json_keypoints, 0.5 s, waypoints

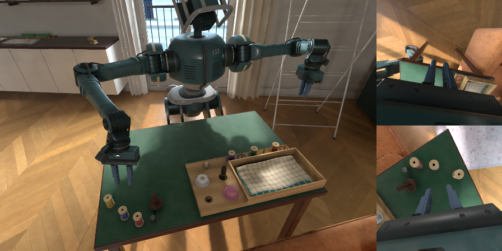R 551 -397 102, 27 -9 -96, -28 -96 1, 34. L 320 424 184, 1 1 -100, 100 1 1, 16. Base. Camera 1037 -274 666, -78 16 -61, 23 97 -3
{"right": {"points": [517.9, -386.3, 217.1, 558.4, -371.6, 101.9, 543.2, -423.2, 102.6]}, "left": {"points": [318.2, 423.1, 304.5, 337.5, 424.0, 184.7, 301.6, 423.8, 184.3]}, "base": [0.0, 0.0, 0.000]}

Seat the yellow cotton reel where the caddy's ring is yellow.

{"right": {"points": [528.1, -447.7, 202.9, 570.8, -438.6, 87.9, 549.4, -487.9, 88.6]}, "left": {"points": [319.1, 422.5, 304.4, 338.3, 423.5, 184.6, 302.4, 423.2, 184.2]}, "base": [0.3, -0.9, 0.000]}
